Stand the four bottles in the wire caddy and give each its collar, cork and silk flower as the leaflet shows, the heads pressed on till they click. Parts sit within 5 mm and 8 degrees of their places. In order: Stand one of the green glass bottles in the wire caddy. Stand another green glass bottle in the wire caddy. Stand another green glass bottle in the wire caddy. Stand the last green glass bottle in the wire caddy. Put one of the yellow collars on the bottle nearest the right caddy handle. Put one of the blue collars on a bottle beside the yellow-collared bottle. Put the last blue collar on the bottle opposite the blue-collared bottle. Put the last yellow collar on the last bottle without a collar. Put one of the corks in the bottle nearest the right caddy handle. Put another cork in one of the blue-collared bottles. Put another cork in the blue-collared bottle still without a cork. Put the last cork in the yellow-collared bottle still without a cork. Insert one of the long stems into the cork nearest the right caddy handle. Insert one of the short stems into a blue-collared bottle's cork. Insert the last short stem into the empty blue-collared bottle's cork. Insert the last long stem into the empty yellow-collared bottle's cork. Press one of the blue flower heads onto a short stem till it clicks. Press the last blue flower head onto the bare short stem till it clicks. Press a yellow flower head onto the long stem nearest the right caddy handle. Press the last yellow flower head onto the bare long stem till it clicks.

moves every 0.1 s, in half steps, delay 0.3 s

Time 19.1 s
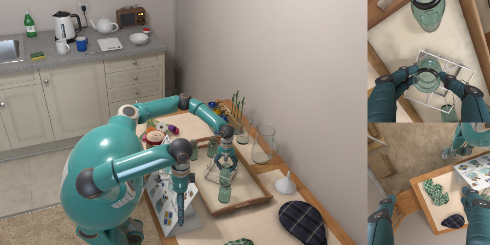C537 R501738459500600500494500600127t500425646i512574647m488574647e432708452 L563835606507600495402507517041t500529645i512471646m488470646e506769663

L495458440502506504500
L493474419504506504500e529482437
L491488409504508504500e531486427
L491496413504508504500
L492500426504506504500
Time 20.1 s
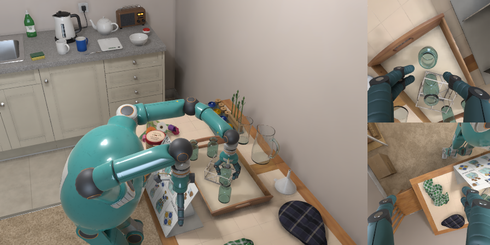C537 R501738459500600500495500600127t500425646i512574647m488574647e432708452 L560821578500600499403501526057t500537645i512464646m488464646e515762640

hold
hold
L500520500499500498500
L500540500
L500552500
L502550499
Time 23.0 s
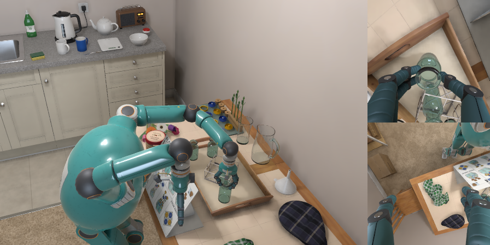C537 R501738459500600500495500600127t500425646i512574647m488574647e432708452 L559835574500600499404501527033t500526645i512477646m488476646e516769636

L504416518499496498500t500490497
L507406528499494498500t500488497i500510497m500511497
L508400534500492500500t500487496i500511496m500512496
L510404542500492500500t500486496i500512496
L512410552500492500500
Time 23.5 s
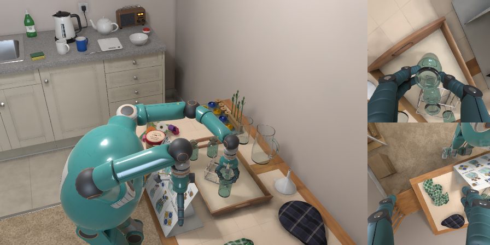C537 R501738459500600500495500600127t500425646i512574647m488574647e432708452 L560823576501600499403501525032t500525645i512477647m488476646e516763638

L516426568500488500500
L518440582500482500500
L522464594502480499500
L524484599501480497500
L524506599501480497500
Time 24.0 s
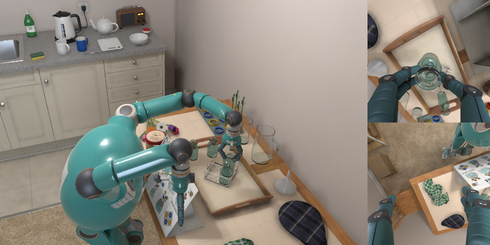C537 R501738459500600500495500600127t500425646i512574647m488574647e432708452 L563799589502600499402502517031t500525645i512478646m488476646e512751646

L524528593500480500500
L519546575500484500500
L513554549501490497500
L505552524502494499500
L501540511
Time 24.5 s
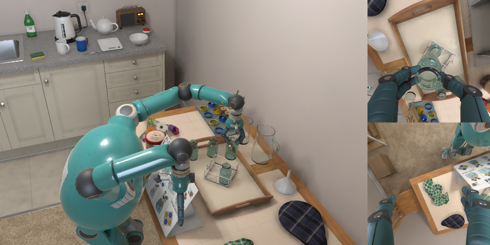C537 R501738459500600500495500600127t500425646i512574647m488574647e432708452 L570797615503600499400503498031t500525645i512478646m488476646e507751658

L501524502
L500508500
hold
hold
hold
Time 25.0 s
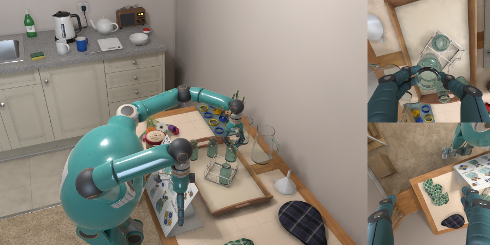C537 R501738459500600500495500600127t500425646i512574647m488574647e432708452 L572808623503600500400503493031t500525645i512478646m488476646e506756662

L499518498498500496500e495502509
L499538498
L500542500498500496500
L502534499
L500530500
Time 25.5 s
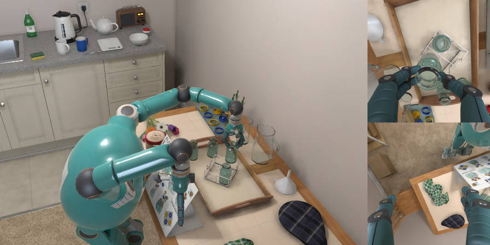C537 R501738459500600500495500600127t500425646i512574647m488574647e432708452 L571811622505600499400505493031t500525645i512478646m488476646e506756663

L499534498
L500540500
L500550500
L500554500
L500552500
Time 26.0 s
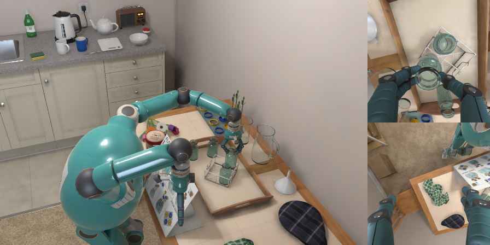C537 R501738459500600500495500600127t500425646i512574647m488574647e432708452 L572821622506600499400506493031t500525645i512478646m488476646e505761664

L500540500
L500526500
L500512500
hold
hold
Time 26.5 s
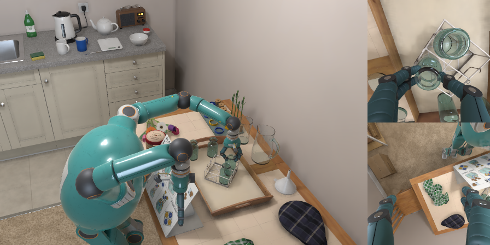C537 R501738459500600500495500600127t500425646i512574647m488574647e432708452 L571834622506600499400506493031t500525645i512478646m488476646e506768664

hold
L500508500501500502500t500493499i500506499m500506499
Lt500499500i500500501m500500501
L498510501t500501500i500498500m500498500
Lt500502500i500497500m500497500
Lt500504499i500497499m500497499
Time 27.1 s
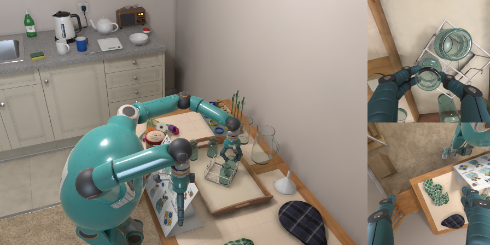C537 R501738459500600500495500600127t500425646i512574647m488574647e432708452 L572835622506600499400506493032t500526645i512478646m488476646e506768664

L500496500t500509500i500491500m500492500
L500476500t500511500i500489500m500490500
L499456503t500507500
L492446515500496500500t500503500
L481448534501494502500
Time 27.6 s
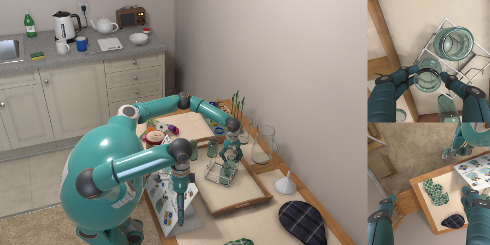C537 R501738459500600500495500600127t500425646i512574647m488574647e432708452 L571835622505600499400505493045t500532645i512471646m488470646e506769664

L468460558501492502500
L458474574500490504500
L454488583500490504500
L453494586500490504500
L454498583500488504500e446482549
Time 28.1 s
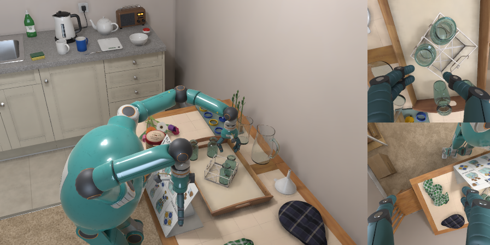C537 R501738459500600500495500600127t500425646i512574647m488574647e432708452 L567823631505600500401505488056t500537645i512464646m488464646e501762670

L458498577500490504500
L462500568500492504500
L469502555500492504500
L481498538501494502500
L486500525
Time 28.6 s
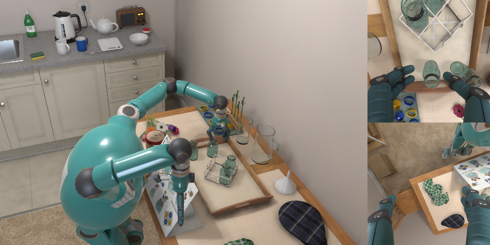C537 R501738459500600500495500600127t500425646i512574647m488574647e432707452 L554821653501600500402501479056t500537645i512464646m488464646e487758684

hold
L497500504
hold
hold
L503520501500498500500
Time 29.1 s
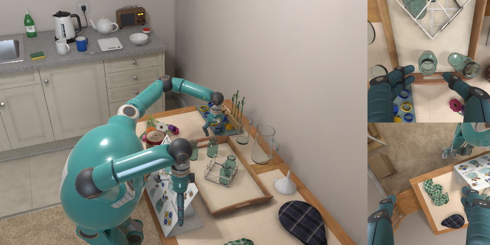C537 R501738459500600500495500600127t500425646i512574647m488574647e432708452 L550821661500600500403500475056t500537645i512464646m488464646e480757689

L503540501
L502550499
L500550500499500498500
L500540500
L500526500
L500514500
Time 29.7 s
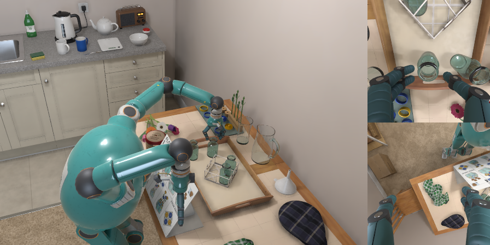C537 R501738459500600500495500600127t500425646i512574647m488574647e432708452 L551830661500600500403500475056t500537645i512464646m488464646e481760689

hold
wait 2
Lt500495500i500505500m500505500
hold
hold
Lt500496500i500505500m500505500
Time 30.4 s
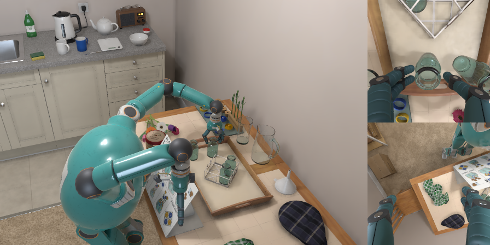C537 R501738459500600500495500600127t500425646i512574647m488574647e432707452 L550835661501600500403501475056t500537645i512464646m488464646e481763689

Lt500496500i500505500
Lt500496500i500505500m500504500
Lt500496500i500505500m500504500
Lt500496500i500505500m500504500
Lt500496500i500505500m500504500
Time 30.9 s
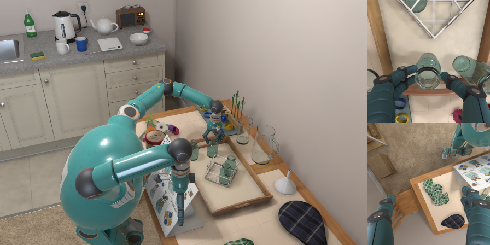C537 R501738459500600500495500600127t500425646i512574647m488574647e432707452 L550835661501600500403501475043t500531645i512471646m488470646e481763689

Lt500501500i500500501m500504500
Lt500498500i500502500m500502500
Lt500492498i500507498m500505499
Lt500485496i500511497m500509498
Lt500485495i500511496m500511496
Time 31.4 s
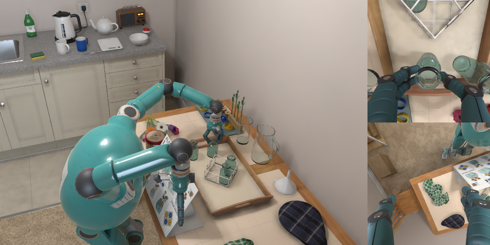C537 R501738459500600500495500600127t500425646i512574647m488574647e432707452 L550835661501600500403501475036t500528645i512475647m488475647e481763689

L500486500t500485495i500513496m500513496
L499464498t500487496
L500440487
L498422468500498500500
L498414450500496500500
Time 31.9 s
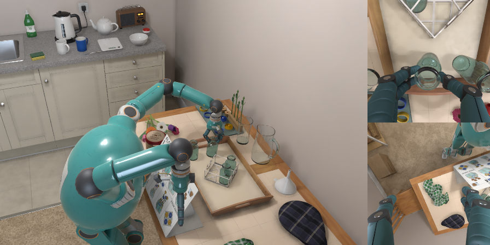C537 R501738459500600500495500600127t500425646i512574647m488574647e432708452 L550833661501600500403501475031t500524644i512476646m488475646e481762689

L498416436500496500500
L496434419500496500500e528470475
L495456404502496499500
L494478398502494499500
L495492395499494498500
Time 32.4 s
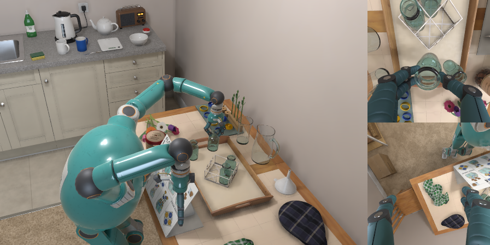C537 R501738459500600500495500600127t500425646i512574647m488574647e432707452 L550812649501600500404501472031t500524644i512476646m488476646e483756687

L494498402499496498500
L495500418499496498500
L495500436
L497500457500498500500
L499498476
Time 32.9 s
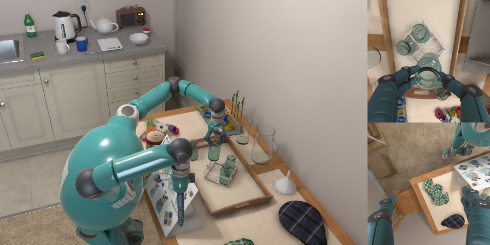C537 R501738459500600500495500600127t500425646i512574647m488574647e432708452 L548808622503600501405503468031t500524644i512476646m488476646e493753678

L500500491
hold
L500500500
hold
L500510500499500498500
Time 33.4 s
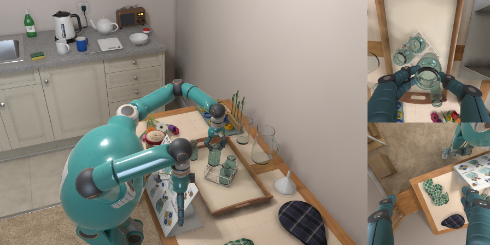C537 R501738459500600500495500600127t500425646i512574647m488574647e432708452 L547808614503600501406503466031t500524644i512476646m488476646e498753672

L498528501501500497500
L498538501501500497500
L499538498
L500534500e499508503
L500530500
L500534500
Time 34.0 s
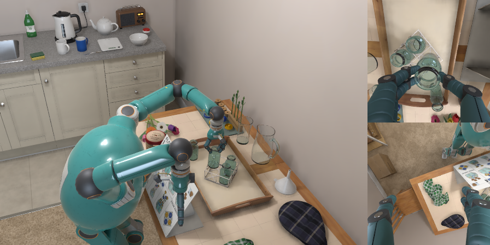C537 R501738459500600500495500600127t500425646i512574647m488574647e432708452 L547813614504600501406504467031t500524644i512476646m488476646e498756673

L500548500
L500554500
L500552500
L500546500
L500534500
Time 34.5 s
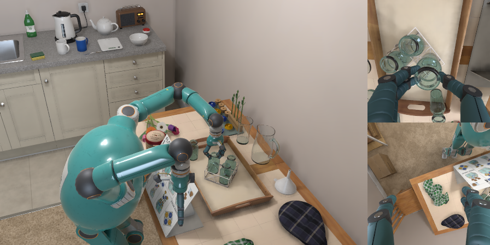C537 R501738459500600500495500600127t500425646i512574647m488574647e432708452 L547824614504600501406504467031t500524644i512476646m488476646e499760673

L500520500
hold
hold
hold
L499506503t500490498i500509498m500510498
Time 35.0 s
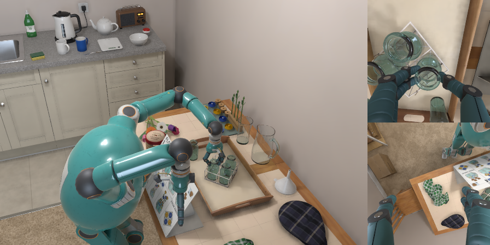C537 R501738459500600500495500600127t500425646i512574647m488574647e432708452 L547834614505600500406505467031t500524644i512477646m488476646e499765673

Lt500497499i500503499m500503499
L498508501t500501500i500499500m500499500
Lt500502500i500498500m500498500
Lt500503500i500497500m500497500
L501496502t500504500i500496500m500496500
L500476500t500510500i500489500m500490500
L499454503
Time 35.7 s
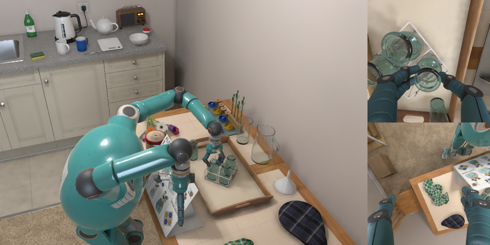C537 R501738459500600500495500600127t500425646i512574647m488574647e432708452 L547835614505600500406504467035t500526645i512475646m488474646e499766673

L486446518
L475448539t500503501
L461462561499500503500
L450478576
L443490584500500504500e423476560
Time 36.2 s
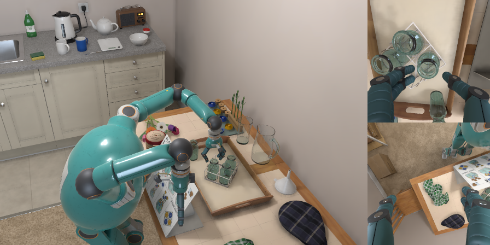C537 R501738459500600500495500600127t500425646i512574647m488574647e432708452 L546826617505600501406505467055t500536645i512464646m488464646e498762675

L444494586e421474552
L445498583499500503500
L448500579500500504500
L454500569
L463500556499500503500
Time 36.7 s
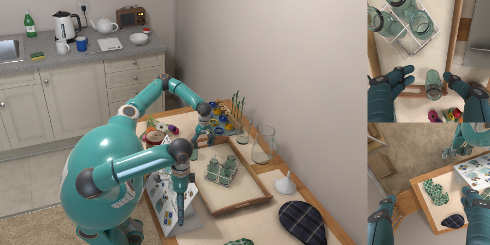C537 R501738459500600500495500600127t500425646i512574647m488574647e432708452 L532821638503600500406503467057t500537646i512464646m488464646e479755689

L473500540
L484500526
L493500512
hold
L500500500
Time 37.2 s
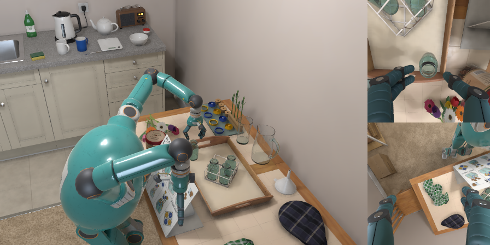C537 R501738459500600500495500600127t500425646i512574647m488574647e432708452 L522821653501600499406501467057t500537646i512464646m488464646e462751697

hold
L500502500
L502520499
L502538499
L500548500
L500550500
L500540500
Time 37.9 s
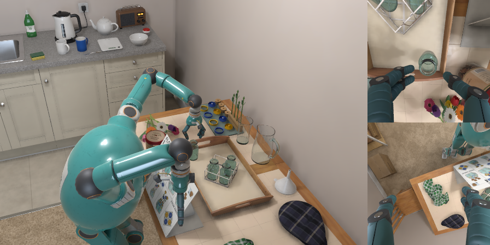C537 R501738459500600500495500600127t500425646i512574647m488574647e432708452 L521823654501600500406501467057t500537646i512464646m488464646e460751697

L500528500
hold
hold
L501500502
hold
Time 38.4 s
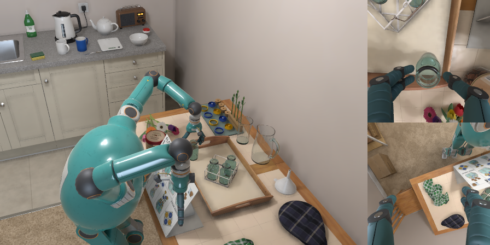C537 R501738459500600500495500600127t500425646i512574647m488574647e432708452 L521834654501600499406500466057t500537646i512464646m488464646e463755697

Lt500496500i500504500m500504500
Lt500495500i500505500m500505500
Lt500495500i500505500
Lt500495500i500505500m500505500
Lt500495500i500505500m500504500
Lt500494500i500505500m500504500
